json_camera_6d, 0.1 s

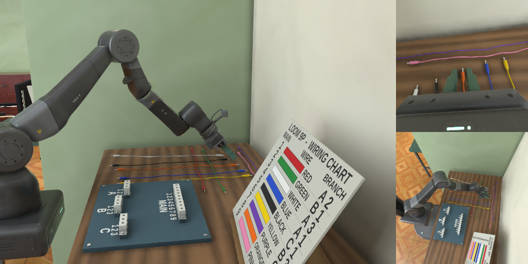R 130 87 1394, 67 70 25, 10 24 -96, 20. Base. Camera 479, -1 -97 -25
{"arm": {"position": [0.130, 0.087, 1.394], "rotation": [0.733, -0.674, -0.092, 0.104, 0.244, -0.964], "gripper": 0.020}, "base": [0.000, 0.000, 0.000]}

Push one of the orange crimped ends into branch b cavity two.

{"arm": {"position": [0.131, 0.093, 1.395], "rotation": [0.734, -0.673, -0.092, 0.104, 0.245, -0.964], "gripper": 0.020}, "base": [0.000, 0.000, 0.000]}
